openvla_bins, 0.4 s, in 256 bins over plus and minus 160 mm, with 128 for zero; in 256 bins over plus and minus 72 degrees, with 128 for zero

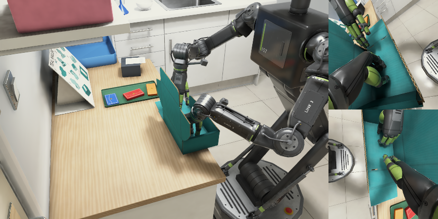R 89 -59 1285, 17 49 86, -31 85 -42, 29, tips 55 104 74, 27 143 97, 4 152 103, -18 145 98, -40 120 89. L 124 105 1163, 7 86 51, 45 42 -79, 25, tips 15 -28 124, 21 -68 125, 4 -67 125, -13 -66 121, -27 -69 109. Base. Camera 1589, -3 -81 -59

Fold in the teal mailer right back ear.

138 152 102 129 143 139 80 128 128 128 128 128 128 128 128 128 128 128 128 128 128 128 128 128 128 128 128 128 73 128 128 128 128 129 128 128 128 128 128 128 128 128 128 128 128 128 128
